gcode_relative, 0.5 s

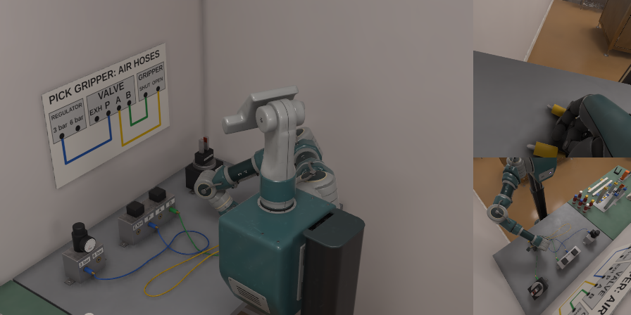R 426 -379 -2, 1 -41 -91, -99 10 -5, 22, tips 17 17 109, 18 65 108, 7 43 74, -10 40 66, -21 39 59. Base. Camera -621 904 1224, 57 -66 -50, -76 -66 0

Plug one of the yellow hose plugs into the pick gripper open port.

G91 G1 X-1.8 Y0.8 Z-0.3 A0.0 B0.0 C0.0 S17.3
M100 (thumb) -0.5 3.2 -0.6
M100 (index) -1.1 4.9 -1.0
